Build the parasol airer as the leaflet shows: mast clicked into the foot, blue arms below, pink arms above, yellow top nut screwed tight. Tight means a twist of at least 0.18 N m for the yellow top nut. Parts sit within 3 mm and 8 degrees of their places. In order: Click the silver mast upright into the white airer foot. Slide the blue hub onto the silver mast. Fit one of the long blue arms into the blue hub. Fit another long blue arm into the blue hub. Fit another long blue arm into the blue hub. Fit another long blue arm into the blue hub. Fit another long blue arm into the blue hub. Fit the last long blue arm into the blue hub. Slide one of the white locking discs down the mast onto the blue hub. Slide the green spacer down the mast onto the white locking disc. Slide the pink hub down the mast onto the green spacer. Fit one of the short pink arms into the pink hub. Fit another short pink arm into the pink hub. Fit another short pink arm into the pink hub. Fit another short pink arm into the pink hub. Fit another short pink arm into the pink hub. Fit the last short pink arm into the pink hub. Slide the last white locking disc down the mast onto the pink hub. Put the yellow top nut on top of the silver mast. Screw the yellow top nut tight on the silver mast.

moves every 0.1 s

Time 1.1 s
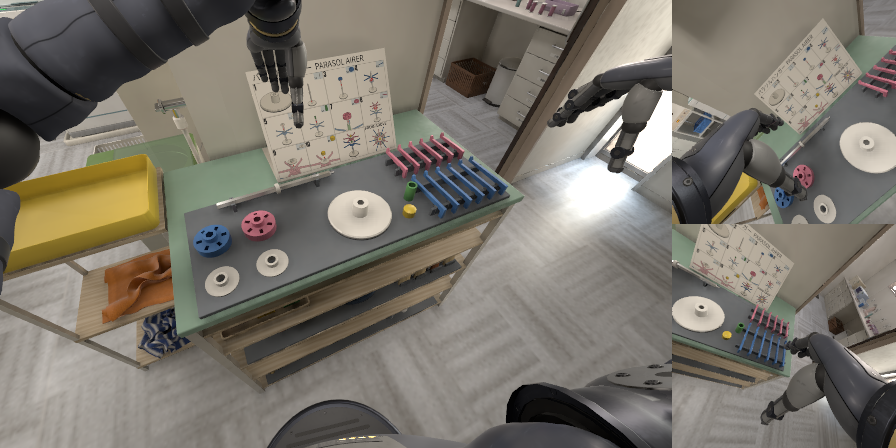C550 R594561342500600500479500598096t515488623i521606624m504606625r487607622l472604602e631570275 L483556363500600500521500402096t515512623i521394624m504394625r487393622l472396602e420534302 E489551

hold
R500497500 L500497500
R500490500e500490500 L500490500e500491500
R500482500e500483500 L500482499e500482500
R500476499e500477500 L500477499e500477500
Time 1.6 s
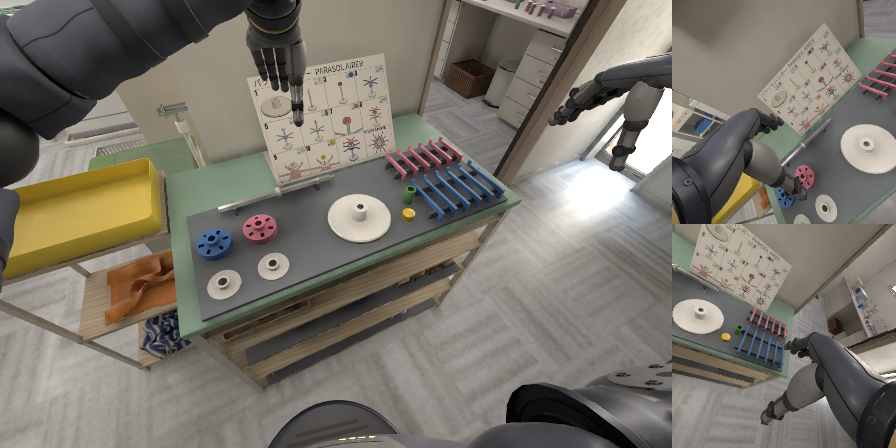C550 R594560343500600500479500598096t515488623i521606624m504606625r487607622l472604602e631570275 L483556363500600500521500402096t515512623i521394624m504394625r487393622l472396602e420535302 E489551

R499475499e501475500 L499476499e500477500
R499477500e500477500 L500477500e500478500
R500484500e499485500 L500483500e499481500
R500492500e499493500 L500492500e499489500
hold
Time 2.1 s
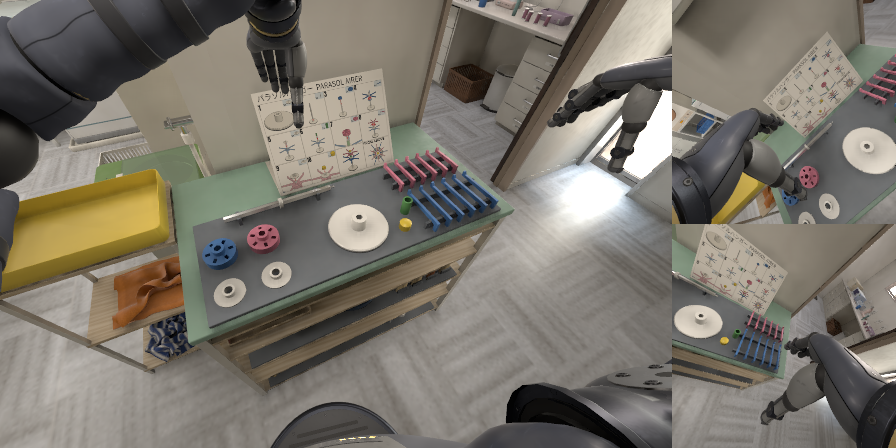C550 R594561343500600500479500598096t515488623i521606624m504606625r487607622l472604602e631570275 L483556363500600500521500402096t515512623i521394624m504394625r487393622l472396602e420534302 E489551

hold
hold
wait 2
R499500500
R497502501500498500500
R494504502499496501500
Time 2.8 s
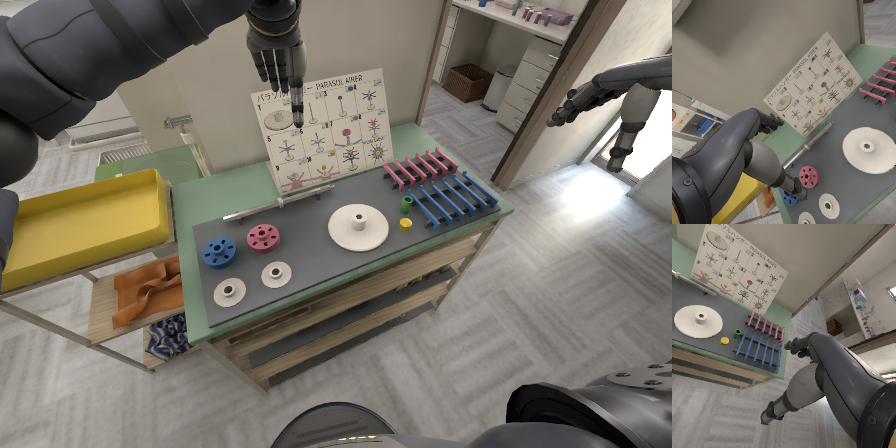C550 R593561343500600500478500598096t515488623i521606624m504606625r487607622l472604602e631570275 L483556363500600500521500402096t515512623i521394624m504394625r487393622l472396602e420533302 E489551

R490506503498494502500e498501504
R486507504497492502500e497501507
R483509505497490502500e496501509
R479511506497489503500e497501508
R476512506497487504500e496502509
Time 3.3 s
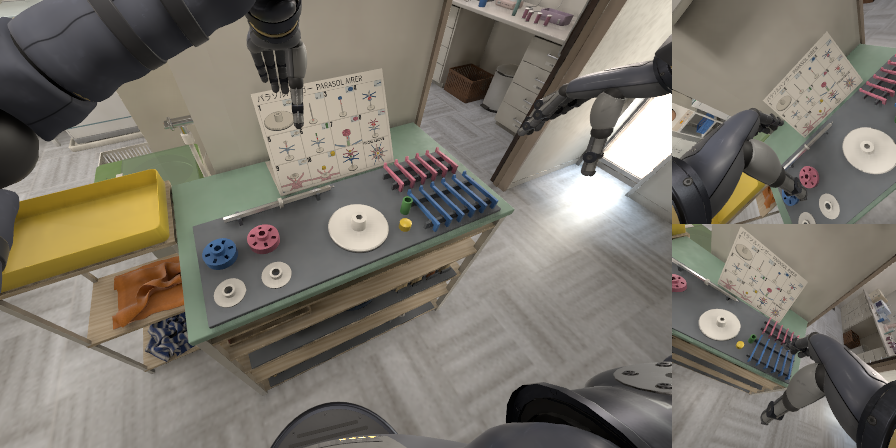C550 R585565345497600494462504593096t515488623i521606624m504606625r487607622l472604602e630570278 L483556363500600500521500402096t515512623i521394624m504394625r487393622l472396602e420534302 E489551

R474513505496486504500e495501511 L500499500
R472514504496485504500e495500511
R470514504496484505500e495498512
R468514503496484506500e495498512
R468513502495484506500e495498512
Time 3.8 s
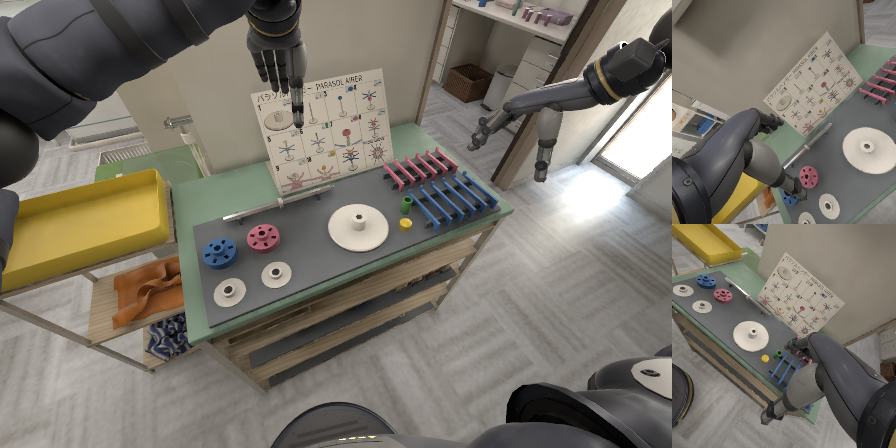C550 R569573347492598484437507577096t515488623i521606624m504606625r487607622l472604602e627569284 L483556363500600500521500402096t515512623i521394624m504394625r487393622l472396602e420533302 E489551

R469513501495485506500e494496513
R469513501496486506500e496495510
R470513500496486506500e495493512
R473511499496487506500e495494511
R475510498496489506500e495495510
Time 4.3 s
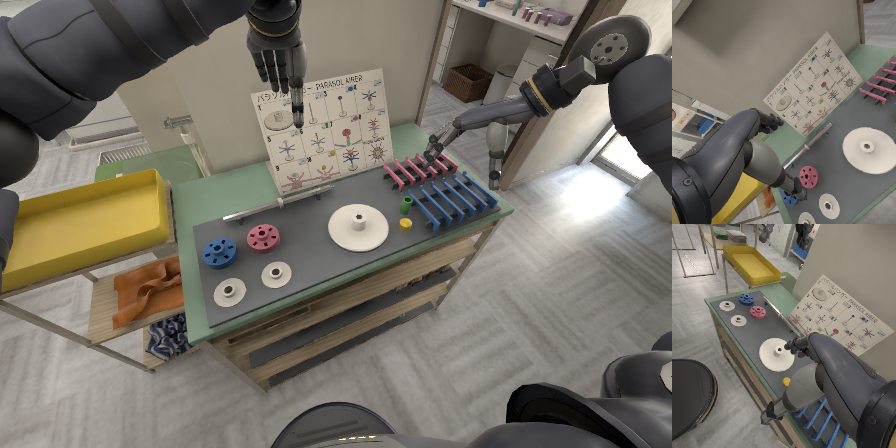C550 R553580346488595473418506557096t515488623i521606624m504606625r487607622l472604602e624567291 L483556363500600500521500402096t515512623i521394624m504394625r487393622l472396602e420534302 E489551

R478510498496491505500e496493509
R481510499497492505500e497493507
R483509499497493504500e497492507
R485508499497494504500e497491507
R488506499498496503500e497492506
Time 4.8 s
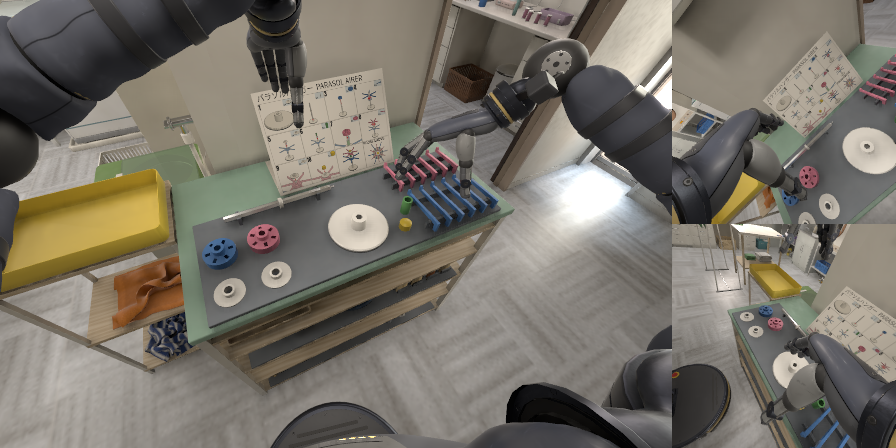C550 R543585345485592464410502543096t515488623i521606624m504606625r487607622l472604602e622563296 L483556363500600500521500402096t515512623i521394624m504394625r487393622l472396602e420533302 E489551

R491505500499497502500e498494504
R493505500499498502500e497495505
R495504500499498502500e499497502
R496502500499499501500e499497502
R498501500e500496501
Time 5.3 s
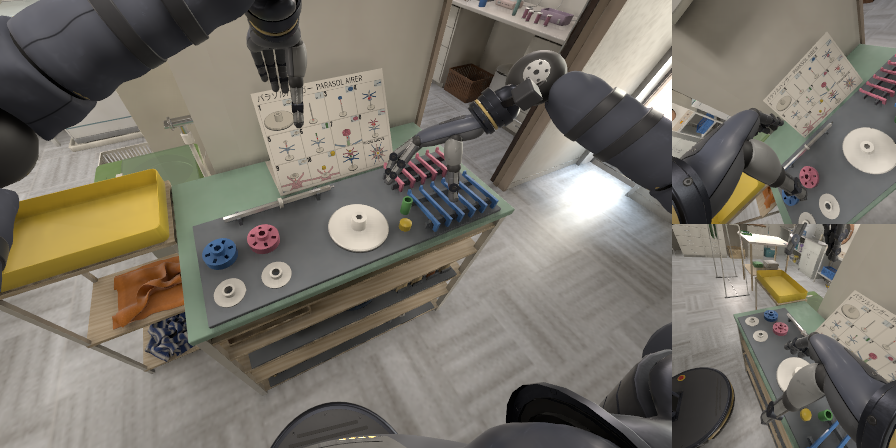C550 R539587345483591461408500539096t515488623i521606624m504606625r487607622l472604602e621560298 L483556363500600500521500402096t515512623i521394624m504394625r487393622l472396602e420533302 E489551

Re500499500
hold
hold
hold
hold
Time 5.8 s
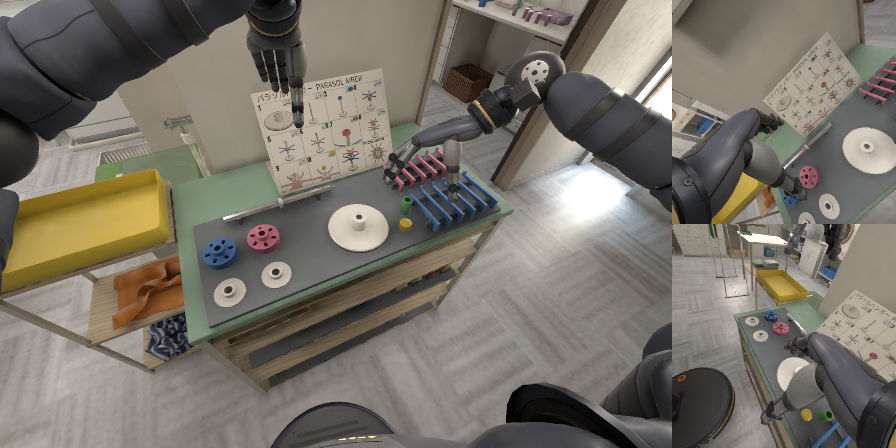C550 R539588345484591461408500540096t515488623i521606624m504606625r487607622l472604602e621560298 L483556363500600500521500402096t515512623i521394624m504394625r487393622l472396602e420534302 E489551

B500500495
B500500487
B500500477
B500500468
R502500499 L502500500 B500500459
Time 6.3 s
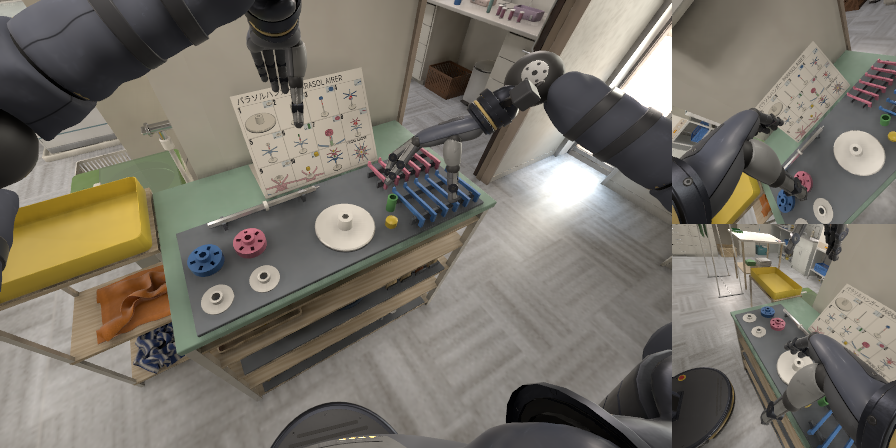C550 R539588345484591461408500539096t515488623i521606624m504606625r487607622l472604602e620560300 L483556363500600500521500402096t515512623i521394624m504394625r487393622l472396602e419534300 E489551

L502500500 B500500452
B500500445
B500500439
B500500433
R501500499 L501499499 B500500428
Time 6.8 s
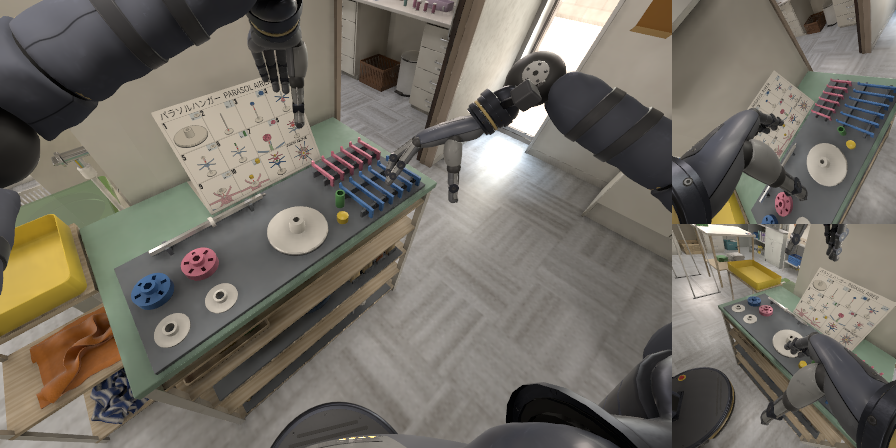C550 R539588345484591461408500540096t515488623i521606624m504606625r487607622l472604602e619560301 L483556363500600500521500402096t515512623i521394624m504394625r487393622l472396602e418534299 E489551

B500500424
B500500421
L501500500 B500500419
B500500418
L500500499 B500500418
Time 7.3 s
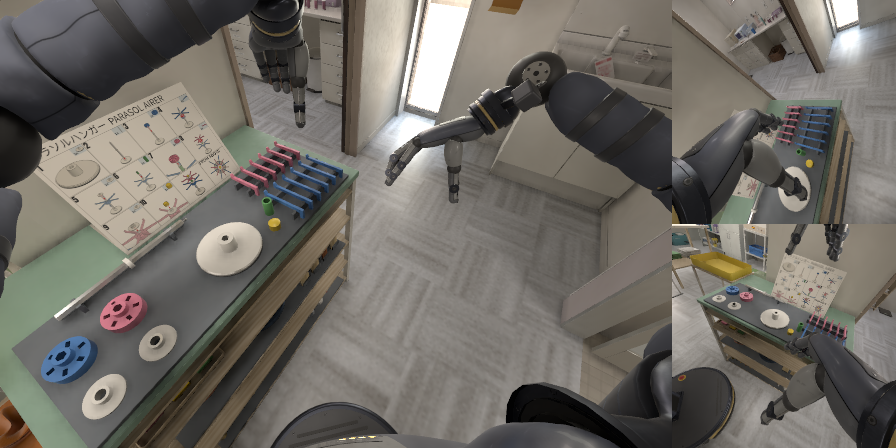C550 R539588345484591461408500540096t515488623i521606624m504606625r487607622l472604602e621560297 L483556363500600500521500402096t515512623i521394624m504394625r487393622l472396602e421533302 E489551

B500500419
B500500421
B500500425
B500500429
B500500433
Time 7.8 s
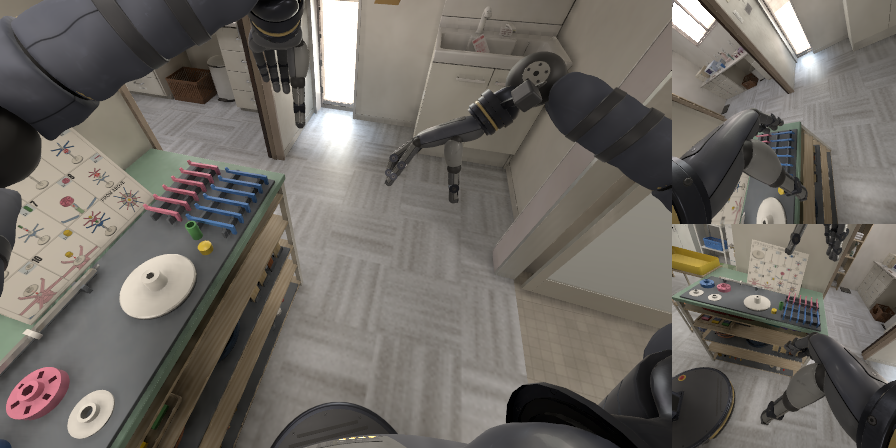C550 R539588345483591461408500540096t515488623i521606624m504606625r487607622l472604602e619560300 L483556363500600500521500402096t515512623i521394624m504394625r487393622l472396602e418534300 E489551

B500500438
B500500445
B500500453
L498500500 B500500461
B500500469
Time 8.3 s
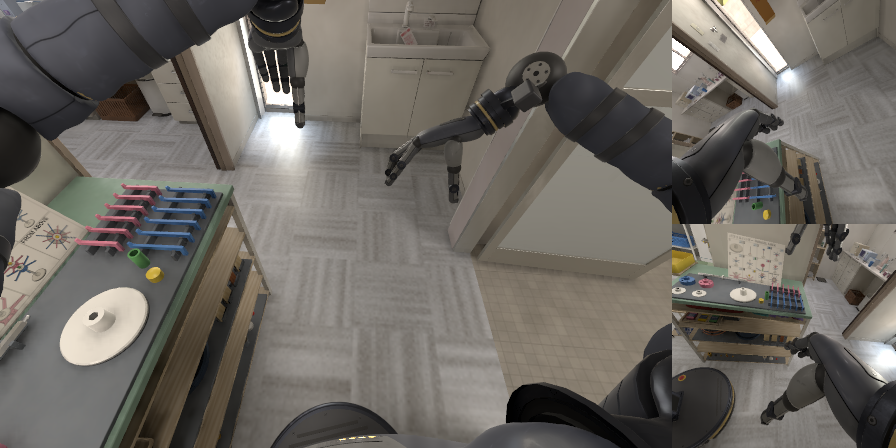C550 R539588345483591461408500540096t515488623i521606624m504606625r487607622l472604602e620560299 L483556363500600500521500402096t515512623i521394624m504394625r487393622l472396602e419534301 E489551

R498500501 L498500500 B500500477
B500500486
R498499500 L498500499 B501500495
B507500500
L498500500 B517500501
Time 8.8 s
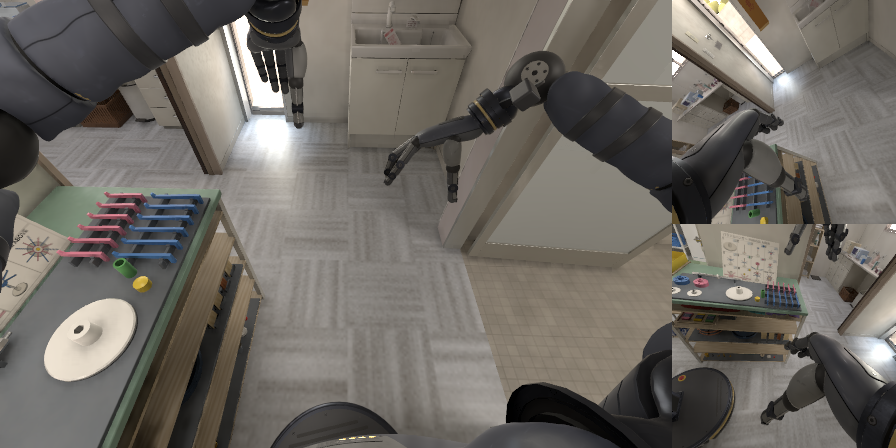C550 R539587345483591462408500540096t515488623i521606624m504606625r487607622l472604602e621560298 L483556363500600500521500402096t515512623i521394624m504394625r487393622l472396602e420534302 E489551

B528500500
B538500500
B547500500
B555500500
B561500500
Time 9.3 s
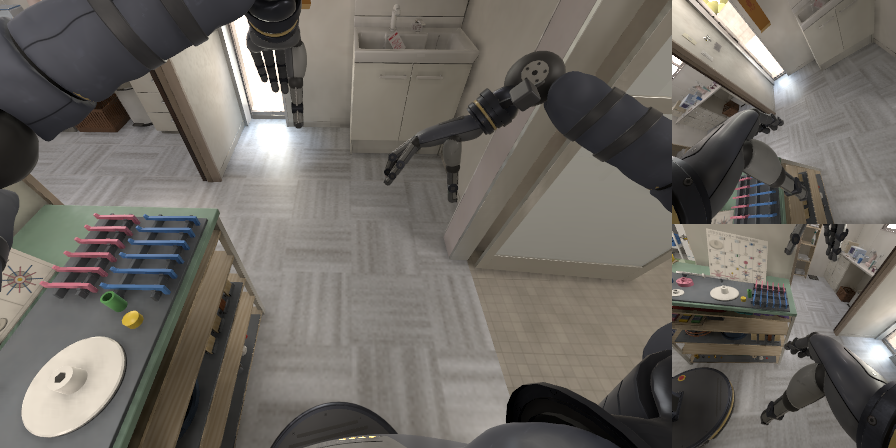C550 R539587345484591461408500540096t515488623i521606624m504606625r487607622l472604602e621560295 L482556363500600500521500402096t515512623i521394624m504394625r487393622l472396602e421534299 E489551

B564500500
B565500500
B564500500
B561500500
B556500500
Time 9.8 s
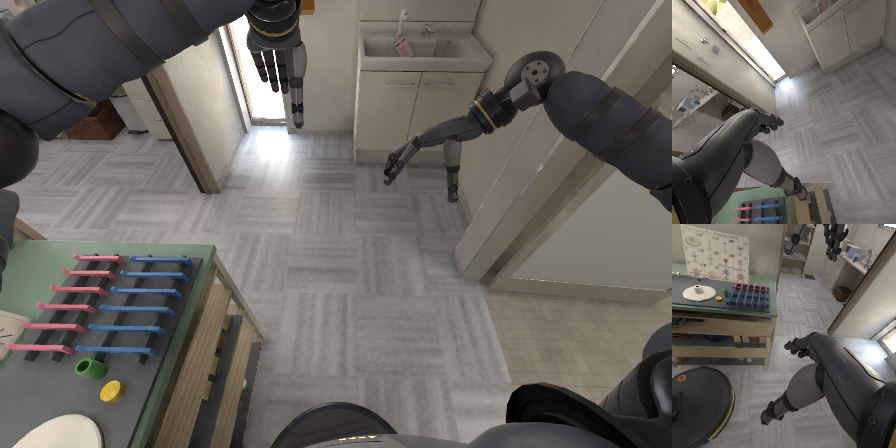C550 R539588345484591461408500540096t515488623i521606624m504606625r487607622l472604602e621560294 L483557363500600500521500402096t515512623i521394624m504394625r487393622l472396602e421534298 E489551

B549500500
B540500500
B531500500
R501499497 B520500500
B509500500
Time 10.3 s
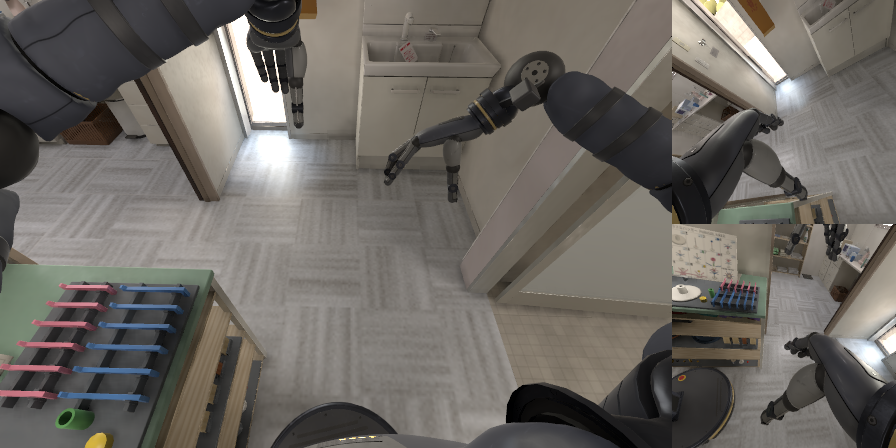C550 R539588345484591461408501539096t515488623i521606624m504606625r487607622l472604602e621560297 L483557363500600500521500402096t515512623i521394624m504394625r487393622l472396602e420534300 E489551

B501500503
B499500509
B499500517
B500500525
R497501502 B500500533
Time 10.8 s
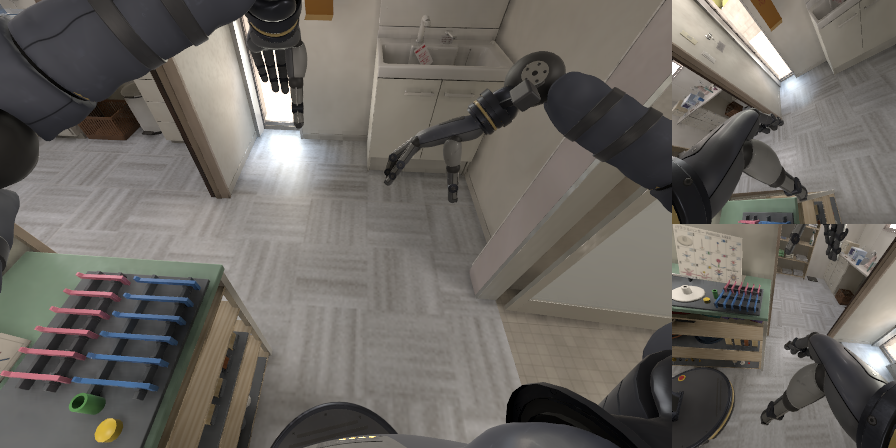C550 R539588345483591461408500540096t515488623i521606624m504606625r487607622l472604602e621560296 L483556363500600500521500402096t515512623i521394624m504394625r487393622l472396602e421534303 E489551

R498500501500499500500 L498500501 B500500540
L498499499 B500500546
B500500551
L499500499 B500500557
R499500500 B500500563
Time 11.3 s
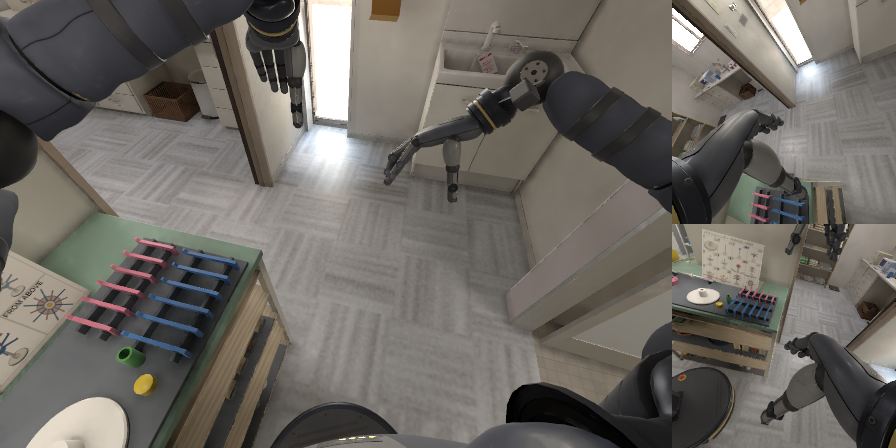C550 R539588345484591461408500539096t515488623i521606624m504606625r487607622l472604602e622560295 L482556363500600500521500402096t515512623i521394624m504394625r487393622l472396602e422534304 E489551

R498500500 B500500568
B500500571
B500500575
L499499499 B500500578
B500500581
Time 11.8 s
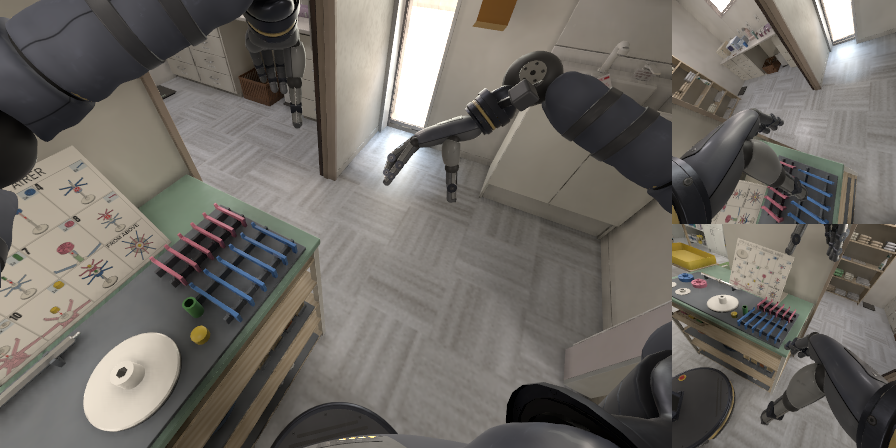C550 R538588345484591461408500539096t515488623i521606624m504606625r487607622l472604602e623560295 L482556363500600500521500402096t515512623i521394624m504394625r487393622l472396602e422534304 E489551

B500500583
B500500584
B500500584
B500500583
B500500583
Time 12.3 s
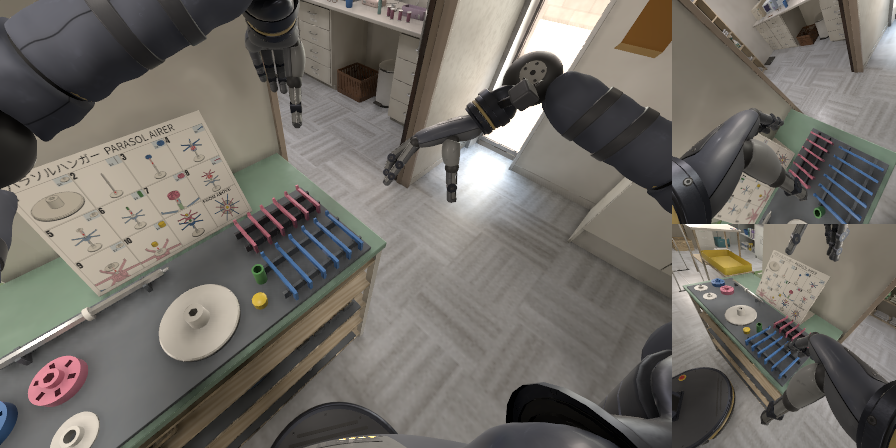C550 R538588345484591461408500539096t515488623i521606624m504606625r487607622l472604602e623560295 L482556363500600500521500402096t515512623i521394624m504394625r487393622l472396602e422534304 E489551

R500500500 L500500499 B500500581
B500500579
B500500576
B500500572
B500500568
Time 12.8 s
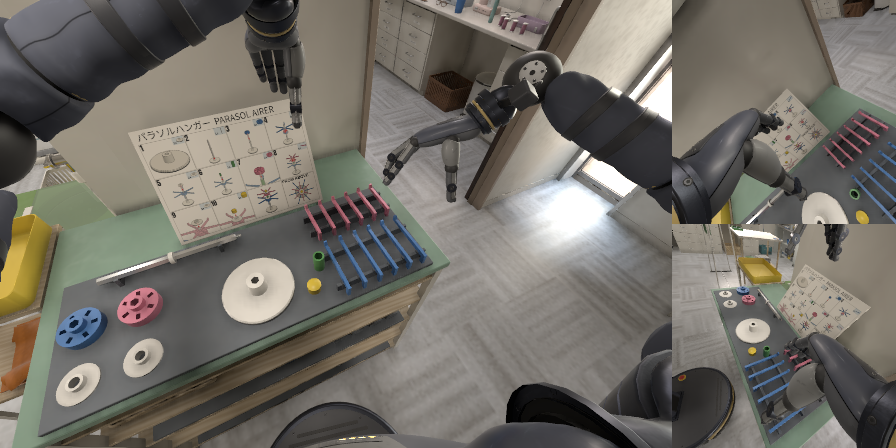C550 R538588345484591461408500539096t515488623i521606624m504606625r487607622l472604602e622560295 L482556363500600500521500402096t515512623i521394624m504394625r487393622l472396602e422534304 E489551

B500500563
B500500558
B500500552
R501499499 L501500500 B500500546
B500500539
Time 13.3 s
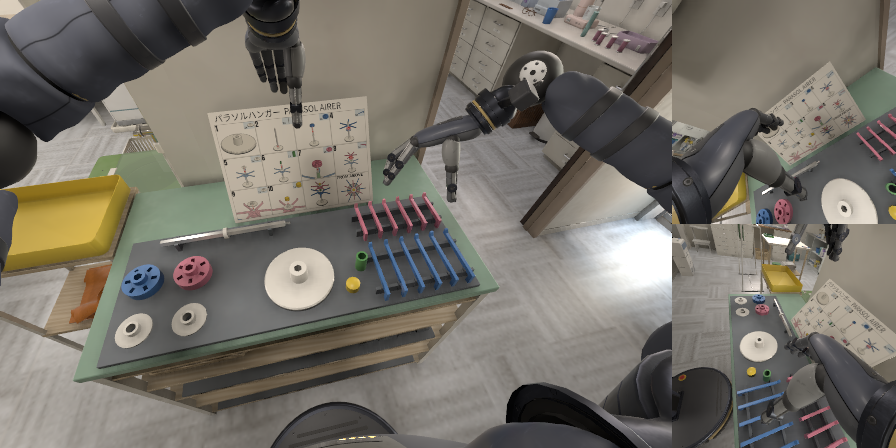C550 R539587345484591461408500539096t515488623i521606624m504606625r487607622l472604602e622560297 L482556363500600500521500402096t515512623i521394624m504394625r487393622l472396602e421534303 E489551

B500500532
R501500500 L502499499 B500500525
B500500518
B500500511
R502500499 L501500500
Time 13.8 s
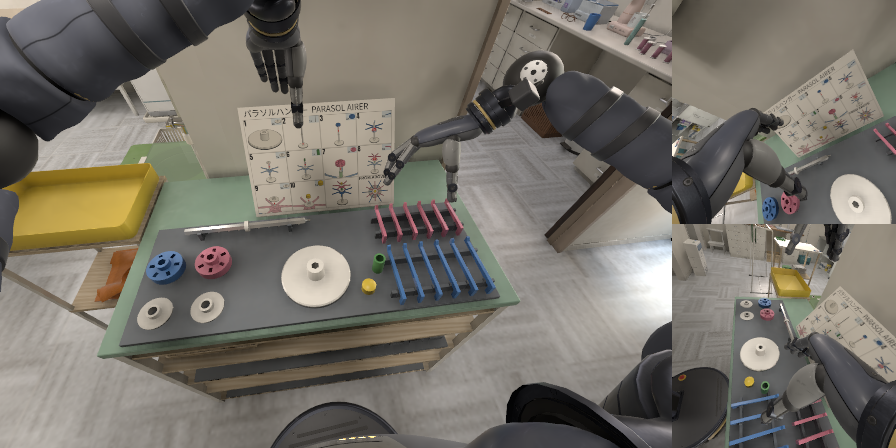C550 R539587345484591461408500539096t515488623i521606624m504606625r487607622l472604602e621560298 L482556363500600500521500402096t515512623i521394624m504394625r487393622l472396602e420534302 E489551

hold
hold
hold
R499500500
hold
hold
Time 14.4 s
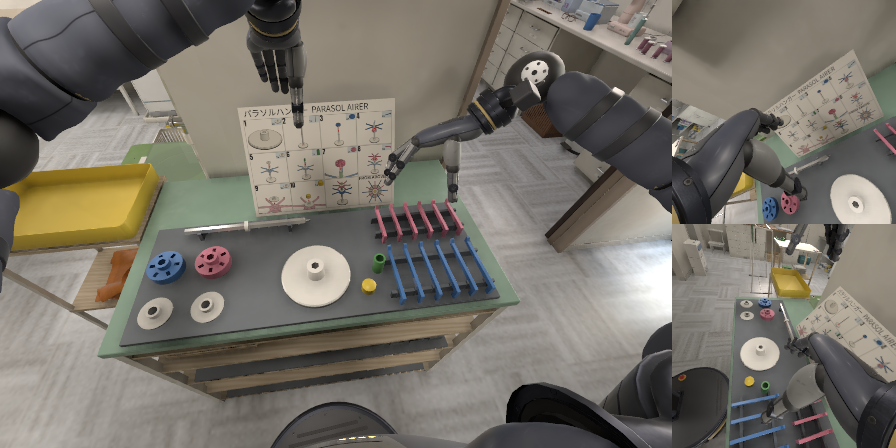C550 R539588345484591461408500539096t515488623i521606624m504606625r487607622l472604602e621560298 L483556363500600500521500402096t515512623i521394624m504394625r487393622l472396602e420534302 E489551

hold
E504500
E519501
E539502
E548502
E538501
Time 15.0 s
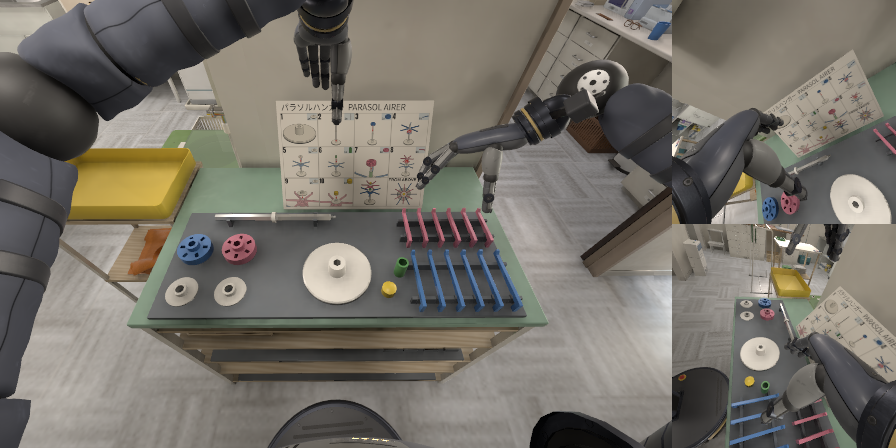C551 R555587338478591464415500552096t515488623i521606624m504606625r487607622l472604602e629560280 L502556365500600500506500400096t515512623i521394624m504394625r487393622l472396602e431534313 E497551

hold
hold
hold
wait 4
Lr500501500
Li501500500m501500500r500518501l500506503
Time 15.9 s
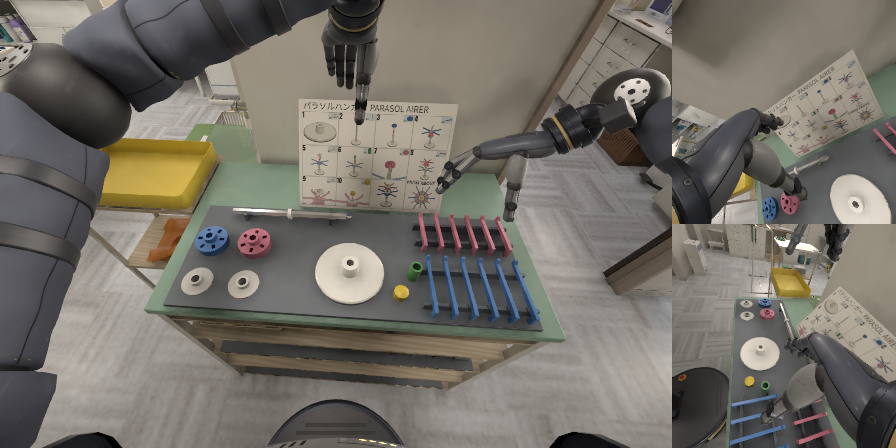C551 R560587335476591465417500556096t515488623i521606624m504606625r487607622l472604602e631560273 L509556364500600500501500400096t515512623i521394624m504394625r488394622l472396602e435534317 E500551

Li502500500r501548490l503533506
Li502500500m502500500r502563461l507560489
Lr502545449l507557460
Lr501519459l502531455
Li501500500r501503483l501506469
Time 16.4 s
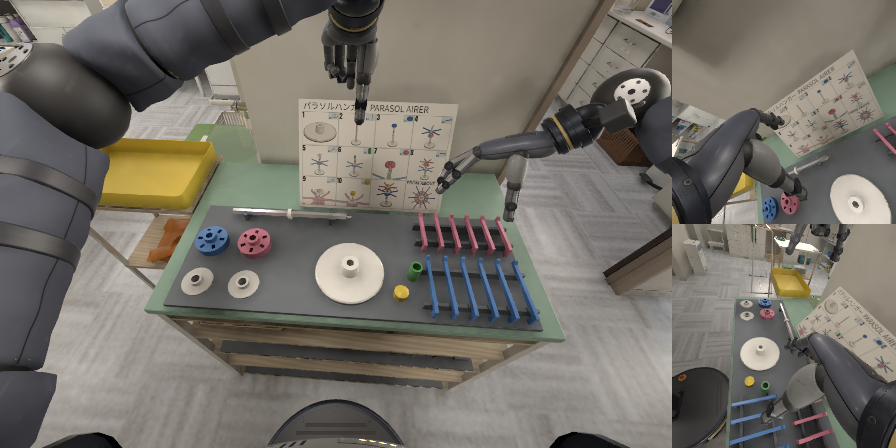C551 R560587335476591465417500556096t515488623i521606624m504606625r487607622l472604602e631560273 L509556364500600500501500400096t515512623i523394624m506394625r490460572l478462567e435534317 E500551

Lr501500496l501499491
Lr500500495l501500495
Rr500499500
Ri501500500m501500500r500482501l500495503 Lr500500497l500500498
Ri502500500r501452490l503467506
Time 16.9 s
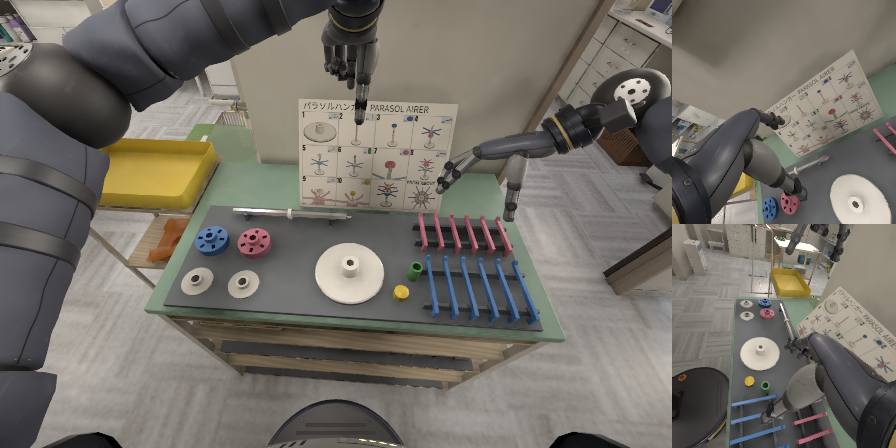C551 R560587335476591465417500556096t515488623i522605624m504606625r488596623l472601604e631560273 L509556364500600500501500400096t515512623i524395624m506394625r490460566l479461560e435534317 E500551

Rm502500500r502437461l507440489
Ri502500500r502455449l507442460
Rr501481459l502469454
Rl501494469
Rr501500496l501501491
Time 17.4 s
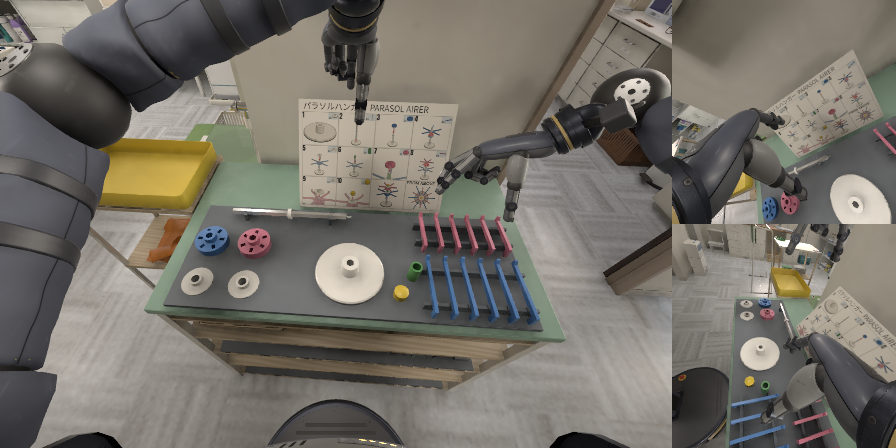C551 R560587335476591465417500556096t515488623i524605624m506606625r489540570l478539563e631560273 L509556364500600500501500400096t515512623i524395624m506394625r490460566l479461560e435534317 E500551

Rt500503501i500494501m500497500r501500495l501500496 L499501500t500497501i500506501m500503500
R499505498501498499500t500511501i500485501m500488500 L497507502499500500500t500489501i500515501m500512500
R498513495503495498500t500511501i500486501m500488500r500500497 L493516505497500500500t500488501i500514501m500512500
R496526491506491496500t500512500i500489500m500488500 L486531510494501500500t500488500i500511500m500512500
R494537487509487495500t500511500i500489500m500488500 L480544514491501500500t500489500i500511500m500512500
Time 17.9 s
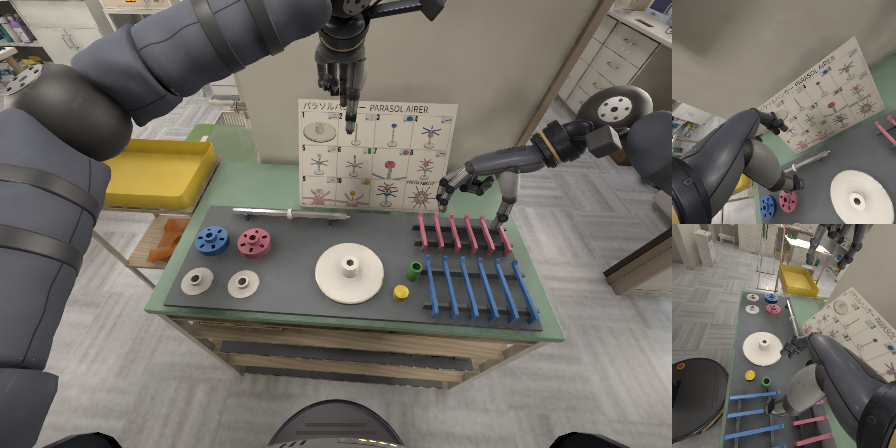C551 R560596333484594469412500548074t515501624i524589626m506592625r490540566l479539560e631562273 L504566367500600493500493400074t515498624i524411626m506408625r490460566l479461560e433538317 E500551

R493545485511485495500t500513500i500489500m500488500 L476553517490501500500t500487500i500511500m500512500
R494548484512485495500t500514500i500489500m500488500 L475556518490502500500t500486500i500511500m500512500e484530499
R494550482512485495500t500512500i500488500m500488500e503508490 L475557517491502500500i500505500m500505500e486527498
R494550482512484496500t500510500i500493500m500488500 L475557517491501500500t500497500i500503500m500505500e490526498
R494547483512485498500t500509500i500494500m500495500 L475557516491501500500t500498500m500504500
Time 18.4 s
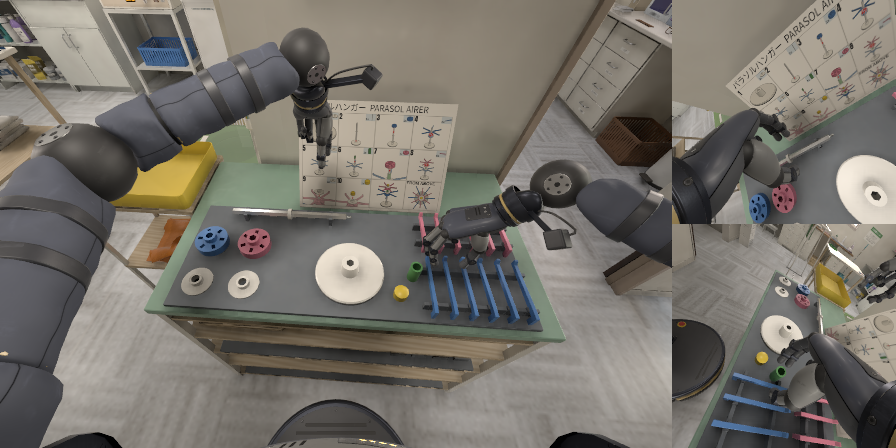C551 R557620325497599486403500523041t515518624i524573626m506575625r490540566l479539560e632567268 L493594375499597477498477403048t515484624i524423626m506420625r490460566l479461560e426554317 E500551

R495545485511486498500t500502500i500497500m500495500 L475558516491501500500t500495499i499505499m500504499r500500499l500500499
R497533489509489499500t500503500m500497500 L476557516491501500500t500499500i500501500m500502500l500499500
R498521493506493499500i500497499 L476558516491502501500
R499510496503497500500t501512497i499493498m500494498r500501498l500501498 L477556515491502501500t500501500
Rt500502500i500499500m500499500r500501500l500501500 L479552513492501500500
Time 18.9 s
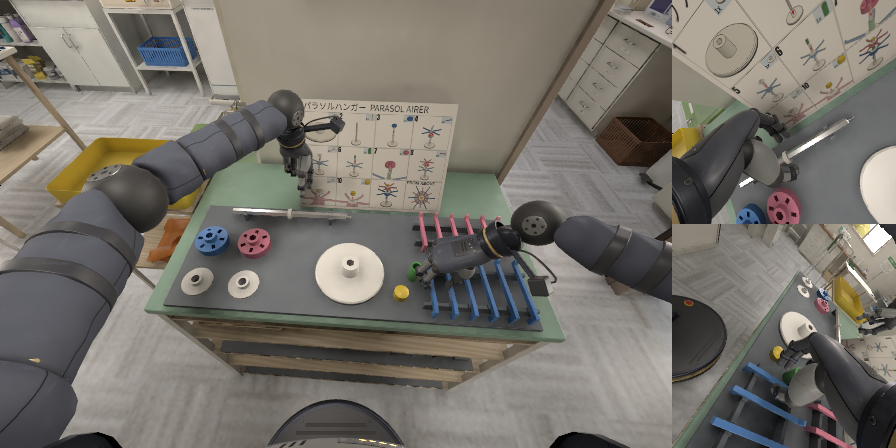C551 R556636320500600500400500506024t516528623i523566624m506567624r490540565l479539559e632571266 L478628383498590457495457410043t515483624i524424626m506424625r490460566l479460560e430568316 E500551

Ri500502500 L484540509494501500500l500501500
Ri500504501r500500501l500500501 L490526505497500501500
L496511503499500501500
L498503501
hold
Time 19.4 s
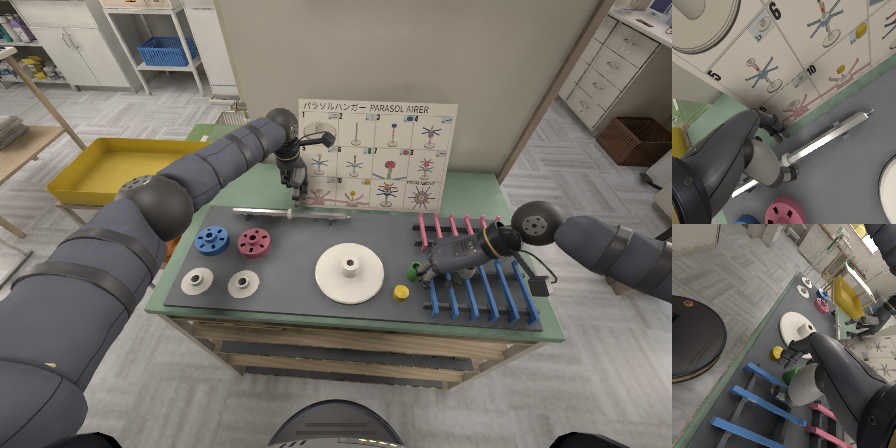C551 R556635320500600500400500506030t515525624i523570625m506569625r490541566l478539560e632571266 L474637385497588453495453412043t515482624i524424626m506424625r490460566l478461560e437573316 E500551

hold
L499507496t500497501i500504500m500503500
L498515491t500496501i500506500m500505500
L498519489t500496500m500505500e488508496
L498517490t500495500i500506500m500505500
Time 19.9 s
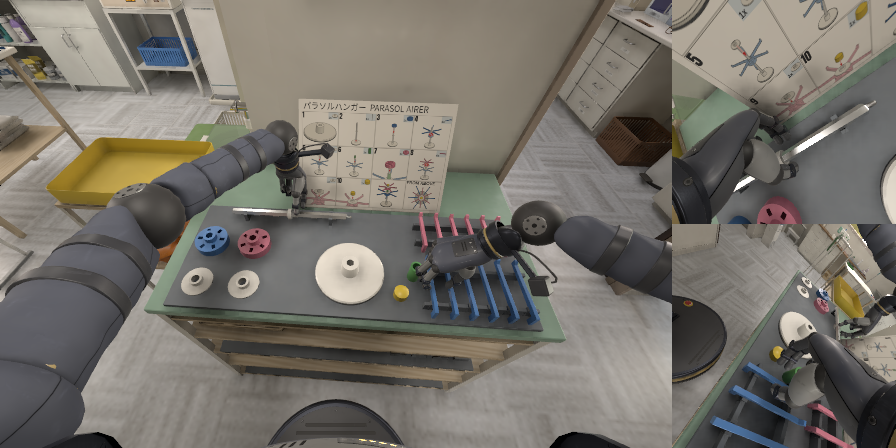C551 R556635320500600500400500506030t515524624i523570625m506569625r490541566l478539560e633571266 L473644382497588453495453412034t515478625i524430626m506429625r490460566l478461560e433575315 E500551

L499513492t500495500i500506500m500505500
L500508495i500506500m500505500
L500503498t499495500i500506500m500505500
Lt499495500i500506500m500505500
Lt500495500i500506500m500505500
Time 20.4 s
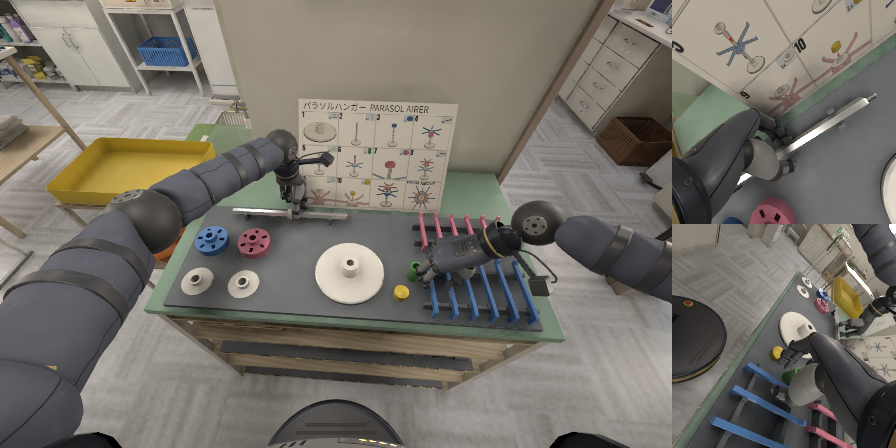C551 R556635320500600500400500506030t515524624i523570625m506569625r490541566l478539560e632571266 L473647380497588453495453412019t515471625i524438626m506436625r490460566l478461560e431577314 E500551

Lt500495500i500501500m500505500
L500500500t500495500m500505500
Lt500495500i499500499m500500499
hold
Lt501489496i499508498m500507497l501499499
Lt502479492i498514496m500513495r500500497l501500497
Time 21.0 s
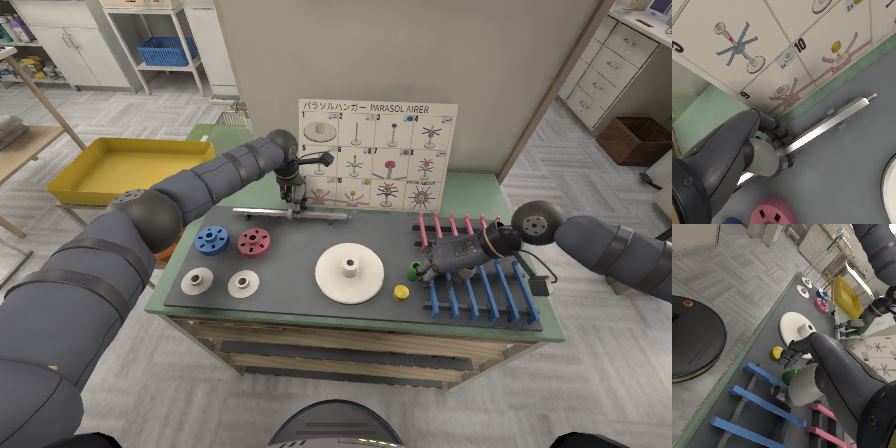C551 R556635320500600500400500506030t515524624i523570625m506569625r490541566l478539560e632571266 L473647380497588453495453412012t515466624i524439626m506439625r490460565l479461559e432577314 E500551

Lt503472487i497518494m499517493
Li497516494r500500497l501500497
L500498499t503472487r500500497l501499497
L500493499i498516494r500500497
L499487500r500500497l500500498
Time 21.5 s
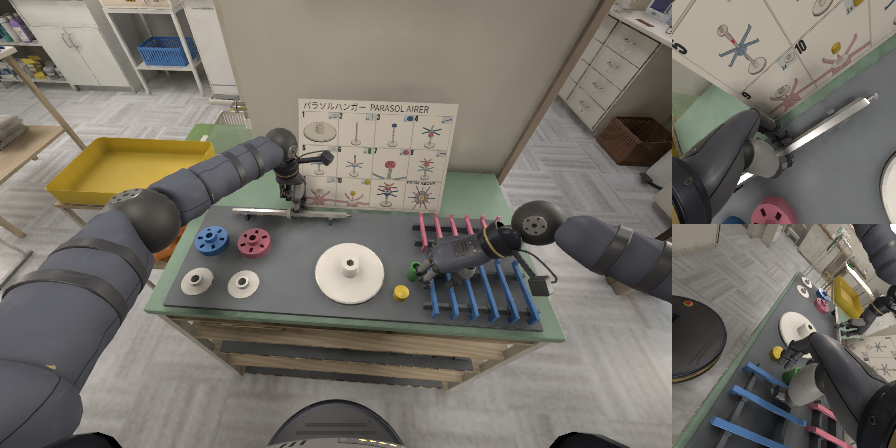C551 R556635320500600500400500506030t515524624i523570625m506569625r490541566l478539560e632571265 L473645380497588453495453412010t514465624i523440626m505440625r490460560l479460555e431577314 E500551

L500476500t504472488r500500497l500500498
L501469500
L500473500
L499482500r499499499l500499498
L500491500
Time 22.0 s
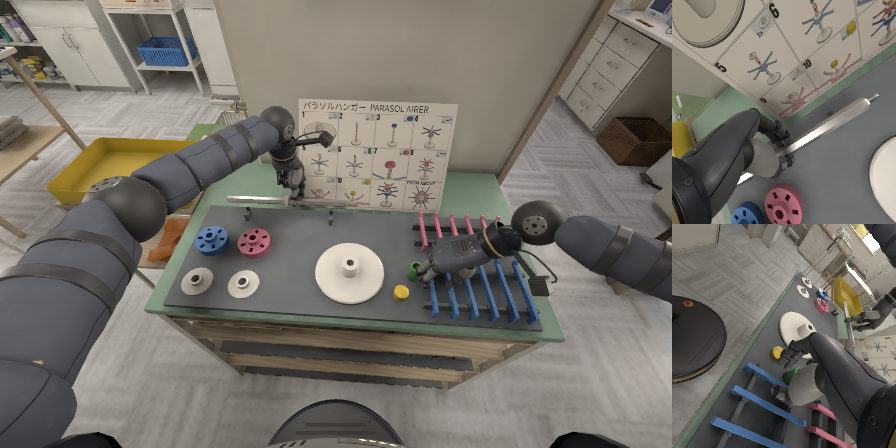C551 R556635320500600500400500506030t515524624i523570625m506569625r490541566l478539560e632571266 L473633380497588453495453412010t514465624i524441626m505440625r490460558l479460552e428572315 E500551

hold
Lr500499499l500499499
hold
L500499499500500499500
L502495496500500496500r500498499
L504488493500500493500
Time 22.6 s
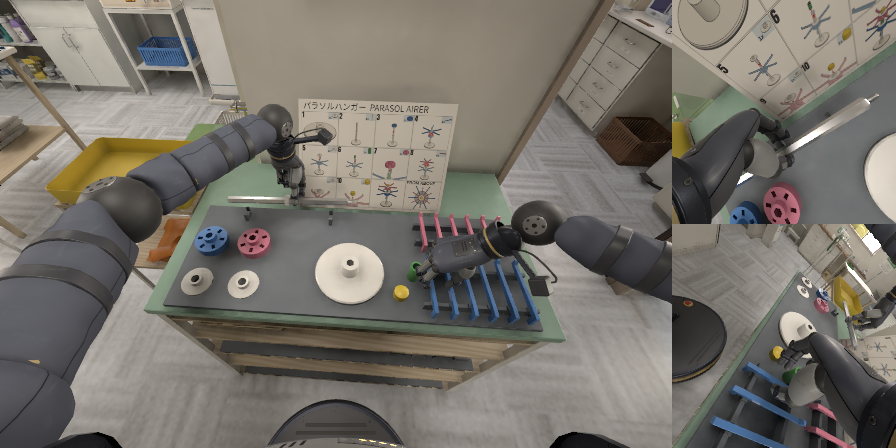C551 R556635320500600500400500506030t515524624i523570625m506569625r490541566l478539560e632571266 L474632379499588453493453412010t514465624i524441626m505440625r490459556l478459551e426572314 E500551

L508478487499500487500
L512469481498500481500e469499490
L514463478498499478500e467500488
L515459477498499476500e469504486
L515458477498500475500e473507486
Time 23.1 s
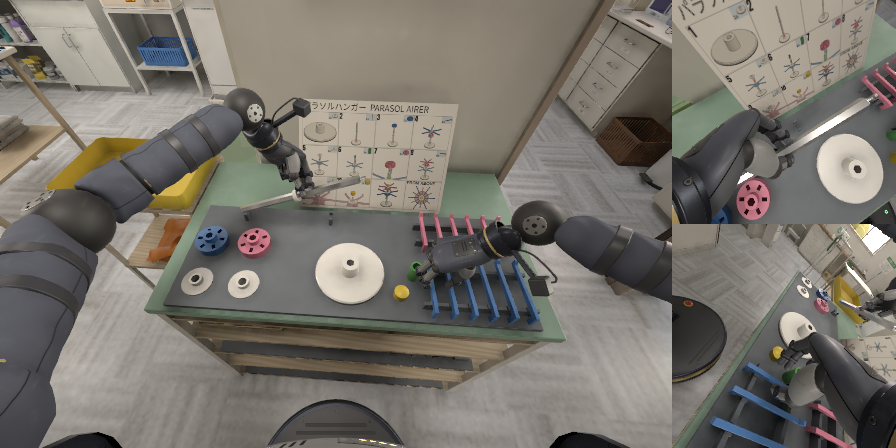C551 R556635320500600500400500506030t515524624i523570625m506569625r490541566l478539560e633571266 L482613368533581452477458413010t514465624i524441626m505440625r490457556l478459551e411572309 E500551

L515458477498500475500
L516461476498500475500
L517464475498500474500
L519470473498500472500
L521477472497500470500
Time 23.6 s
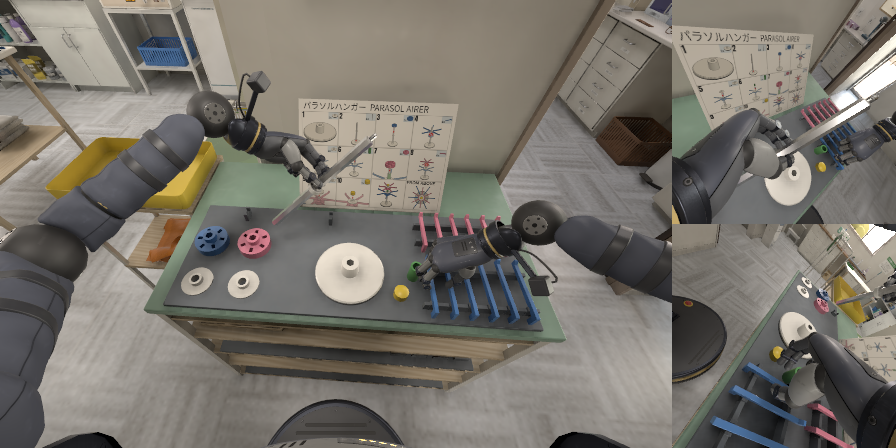C551 R556635320500600500400500506030t515524624i523570625m506569625r490541566l478539560e633571266 L493593355567555450459472413010t514465624i524441626m505440625r490457556l478459551e401580300 E500551

L522485470497500468500
L522492470498499468500
L522500470498499469500
L521505472498500471500e513545469
L516507480498500478500
